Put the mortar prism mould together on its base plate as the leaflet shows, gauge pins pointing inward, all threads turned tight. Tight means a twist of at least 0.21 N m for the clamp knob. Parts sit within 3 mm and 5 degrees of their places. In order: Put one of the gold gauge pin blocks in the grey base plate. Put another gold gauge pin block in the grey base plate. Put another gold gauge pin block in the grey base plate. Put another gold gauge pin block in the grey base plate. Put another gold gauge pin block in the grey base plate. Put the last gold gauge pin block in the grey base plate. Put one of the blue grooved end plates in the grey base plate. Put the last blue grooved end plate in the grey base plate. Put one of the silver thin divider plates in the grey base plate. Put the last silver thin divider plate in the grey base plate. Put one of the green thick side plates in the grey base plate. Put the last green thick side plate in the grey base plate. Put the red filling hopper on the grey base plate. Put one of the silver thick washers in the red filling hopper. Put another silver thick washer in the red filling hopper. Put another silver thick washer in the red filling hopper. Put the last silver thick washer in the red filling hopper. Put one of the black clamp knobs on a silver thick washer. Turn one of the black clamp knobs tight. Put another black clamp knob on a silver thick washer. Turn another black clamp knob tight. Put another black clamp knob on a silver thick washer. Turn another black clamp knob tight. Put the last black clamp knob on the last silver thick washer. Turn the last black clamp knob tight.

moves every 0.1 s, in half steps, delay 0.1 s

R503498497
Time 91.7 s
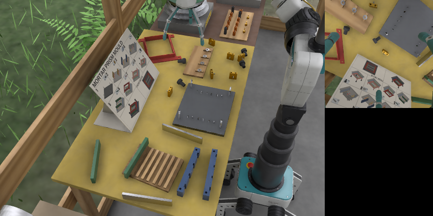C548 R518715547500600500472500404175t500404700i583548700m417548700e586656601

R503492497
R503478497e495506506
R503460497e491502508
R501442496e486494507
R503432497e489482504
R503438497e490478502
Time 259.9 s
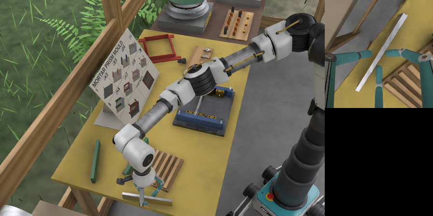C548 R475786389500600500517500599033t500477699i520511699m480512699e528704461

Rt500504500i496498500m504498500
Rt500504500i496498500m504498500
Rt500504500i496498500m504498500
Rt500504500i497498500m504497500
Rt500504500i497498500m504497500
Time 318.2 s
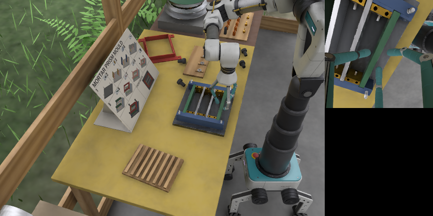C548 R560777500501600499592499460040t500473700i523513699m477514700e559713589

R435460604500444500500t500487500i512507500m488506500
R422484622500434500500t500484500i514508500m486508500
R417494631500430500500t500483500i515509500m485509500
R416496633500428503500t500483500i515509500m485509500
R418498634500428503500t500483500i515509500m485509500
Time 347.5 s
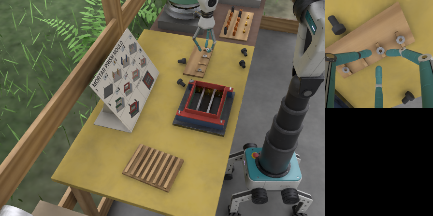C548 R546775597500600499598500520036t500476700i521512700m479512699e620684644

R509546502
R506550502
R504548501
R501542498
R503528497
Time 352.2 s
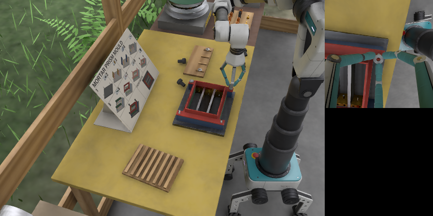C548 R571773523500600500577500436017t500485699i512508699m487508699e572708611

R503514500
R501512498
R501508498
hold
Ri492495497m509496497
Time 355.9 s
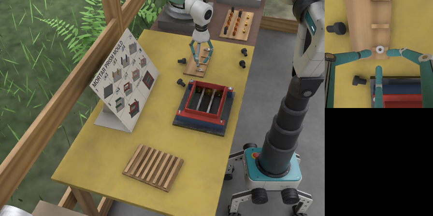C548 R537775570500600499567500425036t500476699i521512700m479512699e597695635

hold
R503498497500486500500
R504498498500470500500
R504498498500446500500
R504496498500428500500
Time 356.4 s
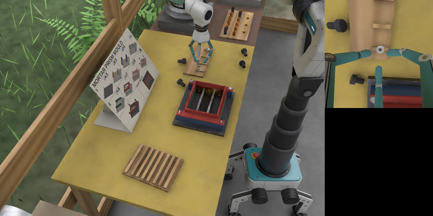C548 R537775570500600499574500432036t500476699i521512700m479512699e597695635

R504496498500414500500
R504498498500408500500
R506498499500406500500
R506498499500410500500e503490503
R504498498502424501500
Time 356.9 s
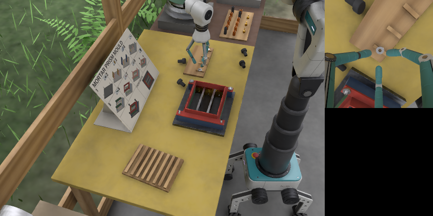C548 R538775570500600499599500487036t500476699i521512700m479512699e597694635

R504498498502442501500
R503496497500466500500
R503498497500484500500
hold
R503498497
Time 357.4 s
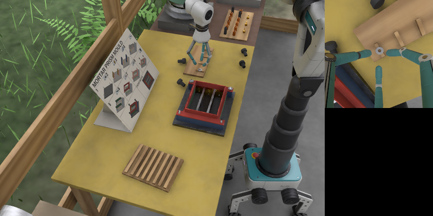C548 R538775570500600500598500520036t500476699i521512700m479512699e597693635

hold
hold
R503514500
R504532501500498500500
R504546501
R503550500
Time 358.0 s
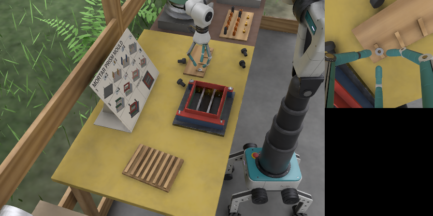C548 R538778570500600499598500520036t500476699i521512700m479512699e597694635

R501548498
R501544498502500501500
R501528498
hold
hold
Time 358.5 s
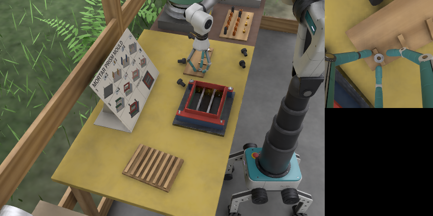C548 R538788570500600500598500521036t500476699i521512700m479512699e597697634

hold
hold
Rt500505500i495497500m505497500
Rt500511500i490494500m509495500
Rt500503499i496497499m504498499
Rt500506498i492495497m508496497
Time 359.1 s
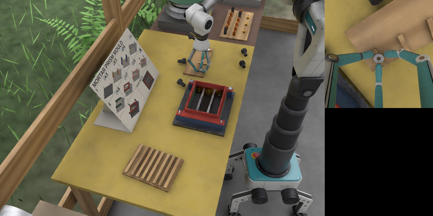C548 R538788570500600500598500521021t500483699i515508700m485508699e597697634

Rt500504499i495497498m506497498
hold
R503488497
R501470498t500504499i495497499m505497499
R503438497
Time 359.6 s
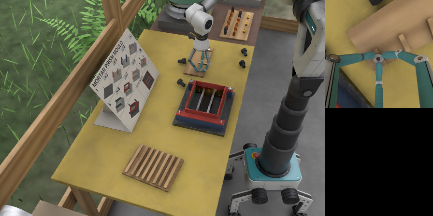C548 R538787570500600500598500521018t500484699i513507699m487508698e597697634

R501402496t500505499m505496499
R492390472i495497498
R478400435500496500500m505496498e447480477
R465430395i494497498
R455460369501494498500
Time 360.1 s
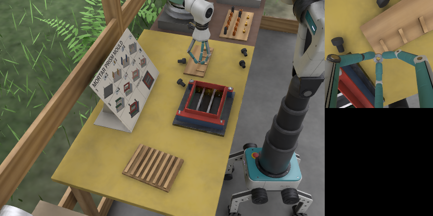C548 R536769565499600500598501522017t500484699i512507699m487508699e595693634

R451482356501494498500t500505498m506496498
R449492349500492500500i495496498
R450496347500492500500i494496498m506495498
R450498347500492500500
R449498349499492502500t500506499
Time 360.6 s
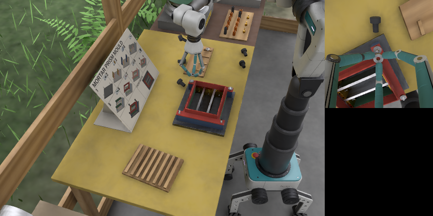C548 R526766535501600500596499527017t500484699i512507699m488508699e570697614

R449498349499494502500i494496498
R449498349500494503500t500506498m507495497
R449496349500494503500
R454500358500494503500
R458508375499494502500
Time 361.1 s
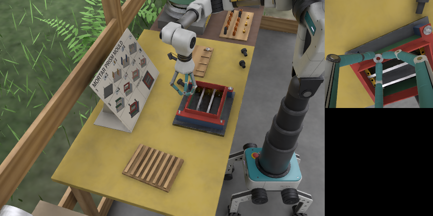C548 R514766504500600500595499531017t500484699i512507699m488507699e553699587

R470520405499494502500
R480532439
R491532470
R497522487
hold
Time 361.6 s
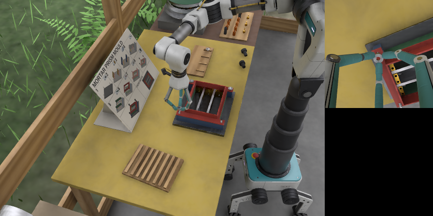C548 R509771488500600500594500534017t500484699i512507699m488507699e547700568

hold
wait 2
R504500498
R503504500
R503506500i494495498
R503506500
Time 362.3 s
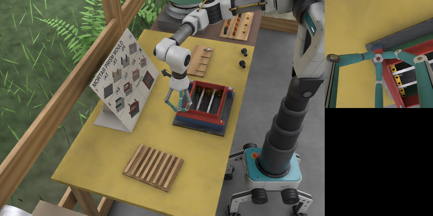C548 R509772488500600500594500534017t500484699i512507699m488507699e548701568

R503508500
R501512498
R503514497
R503514497
hold
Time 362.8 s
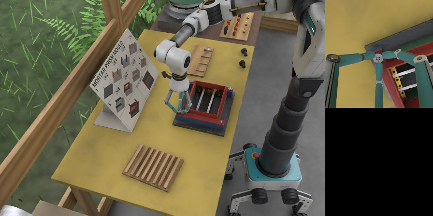C548 R509775488500600500594500534017t500484699i513507699m488507699e548702568

hold
hold
hold
Rt500503499i496498499m503497499
Rt500499500i500500501m500500501
Ri501500500m499501500
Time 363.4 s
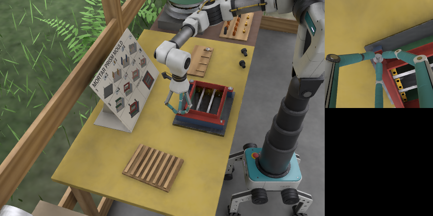C548 R509776488500600500594500534017t500484699i513507699m488508699e548703568

Rt500499500i501501500m499501500
Rt500498500i502501499m498501499
Rt500497500i502501500m498501500
Rt500497500i504502500m496502500
Rt500498500i504503500m496502500
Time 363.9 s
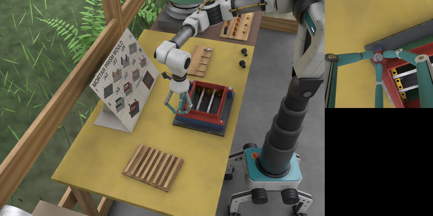C548 R509776488500600500594500534024t500480699i515508699m485509699e548703568

Rt500498500
Rm498501500
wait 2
R501478498
R503458503
R511432525
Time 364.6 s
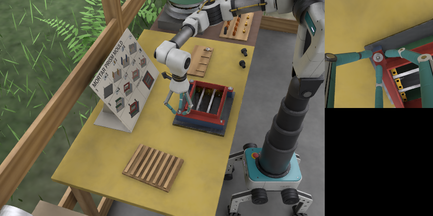C548 R509776488500600500594500534031t500478699i519511699m481511699e548703568

R520420551500502500500t500498501i502501501m498501501
R534436591500504500500
R546464621i502501500
R552486641501504498500m499500500
R554494648501504498500
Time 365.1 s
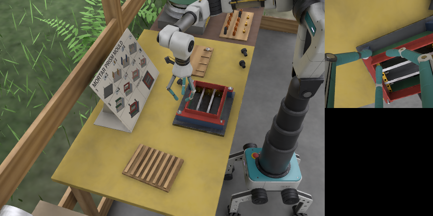C548 R513763501499600500595501532035t500476700i521512700m480512700e551697582

R554496648501506498500
R555498647
R555498647501506498500
R555498647
R555498647501504498500
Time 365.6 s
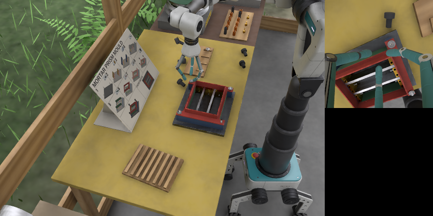C548 R524763532499600500596501529036t500476700i521512699m479512700e567696610

R555498647501504498500
R554498646500506500500
R555498647e632460588
R554496648501506498500
R554496648
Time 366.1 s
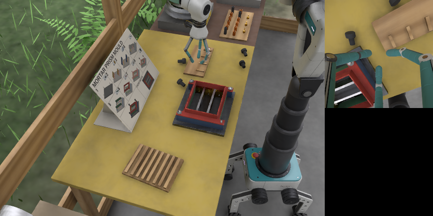C548 R535763563499600499597501526036t500476700i521512699m479512700e591691632

R554498646501506498500
R554498646
R555498647500506500500
R552504641
R544528619500504500500
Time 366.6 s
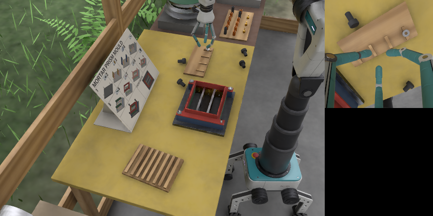C548 R545763595500600499597500522036t500476700i521512699m479512700e619682644

R534552588
R520564551
R509558523
R503538505
hold
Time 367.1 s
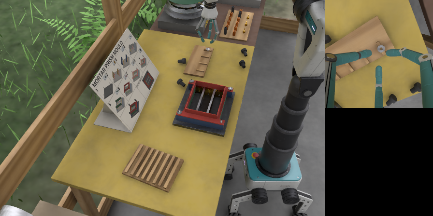C548 R551773613500600499598500521036t500476700i521512699m479512700e631678646

hold
hold
hold
R506514499
R507532501502500501500
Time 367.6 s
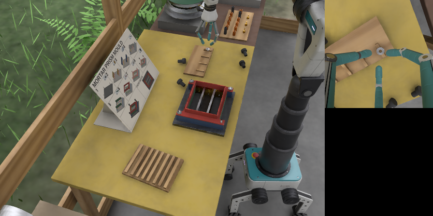C548 R551775613500600499598500521036t500476700i521512699m479512700e631678646

R509546502
R506550499
R504548498
R504544498
R501528498
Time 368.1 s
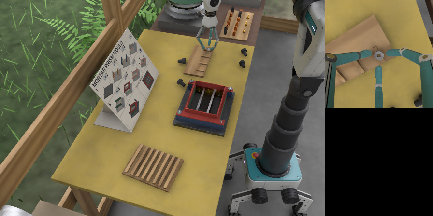C548 R552785613500600500598500521036t500476700i521512699m479512700e629680646

hold
hold
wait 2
Rt500506500i495497500m505497500
Ri491495500m509495500
Rt500506500i491495500m505497500
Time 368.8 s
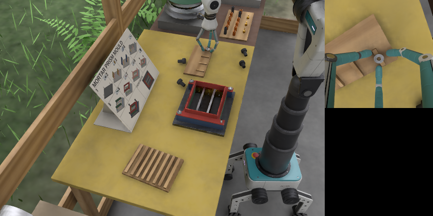C548 R552788613500600500598500521033t500477700i520512699m480512700e628681646

Rt500506499i496498500m505497499
Rt500504499i498499499m504498499
Rt500505498i496497498m507496498
Ri495497498
Ri494497498
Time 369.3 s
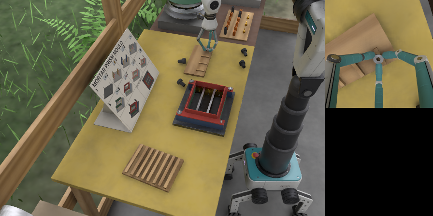C548 R552788613500600500598500521018t500484699i513507699m487508700e628681646

R503486497t500505499m506496498
R503466497
R503432497
R501396498
R501380477
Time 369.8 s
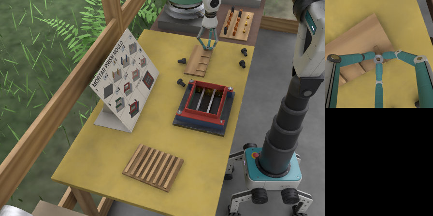C548 R552784613500600500598500521017t500485699i512508699m487508700e630680646

R501386439501502498500
R503414396i494496498
R503450362501504498500
R503478342500504500500e419530488
R504492335500504500500t500504499i495497499
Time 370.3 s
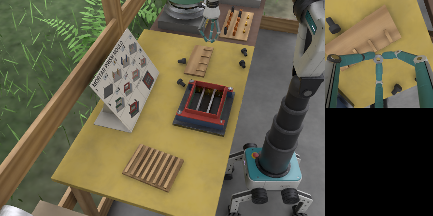C548 R552764600500600501598500520017t500485699i512507699m487508700e627679646

R504496335500504500500
R506498333498506499500
R504498332
R504498332498506499500
R504496332
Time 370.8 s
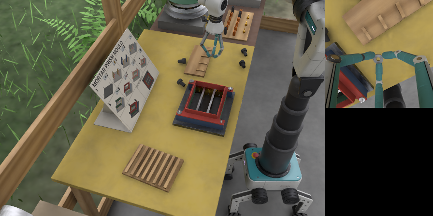C548 R553763566500600500599500516017t500484699i512507699m487508699e602689638

R504498332500506500500e364542403
R506498333
R506498333499506502500
R506496333
R507496332499504502500
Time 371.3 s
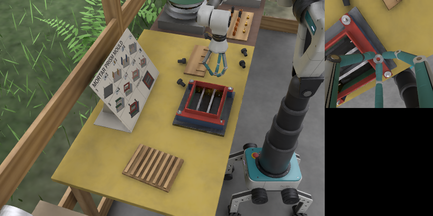C548 R553763531500600500599500513017t500484699i512507699m487508699e573698616

R504498332499504502500
R504498332500506500500
R506498333e430502343
R506498336499506502500e439480348
R506508352499504502500e455480367
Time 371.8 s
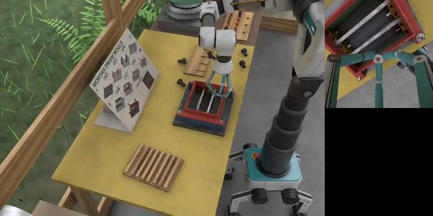C548 R554763497500600501600500509017t500484699i512507699m487508699e553704583

R504522379
R504538417497502500500
R503548453
R504542480
R504526493
